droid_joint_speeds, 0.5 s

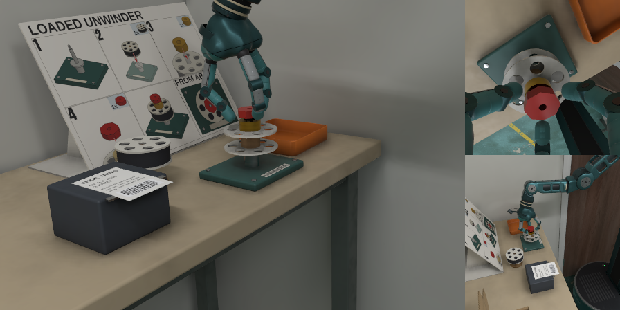R joints 4 41 53 16 -71 144, 607 -24 113, -19 -10 -98, -85 -48 21, 49, tips 0 -33 152, 28 16 152, -29 17 152. Torso joints 825. Base. Camera -1 746 346, 62 -73 -30, -77 -63 -5

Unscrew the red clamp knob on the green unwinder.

[-0.01, 0.03, -0.06, 0.00, -0.01, -0.09, 0.86, 0.000, 0.029, 0.001, -0.022, -0.013, 0.002, 0.025, -0.014, 0.001, 0.000, 0.000, 0.000, 0.000]
